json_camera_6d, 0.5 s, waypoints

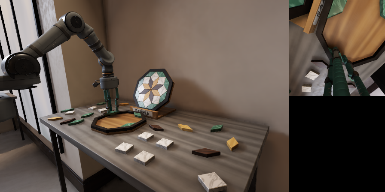R -191 86 955, 7 98 21, 50 15 -85, 41. Base. Camera 317, -6 -98 -21
{"arm": {"position": [-0.191, 0.086, 0.955], "rotation": [0.862, -0.164, 0.480, 0.503, 0.148, -0.852], "gripper": 0.041}, "base": [0.000, 0.000, 0.000]}

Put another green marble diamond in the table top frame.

{"arm": {"position": [-0.192, 0.091, 0.957], "rotation": [0.862, -0.164, 0.480, 0.503, 0.148, -0.852], "gripper": 0.038}, "base": [0.000, 0.000, 0.000]}
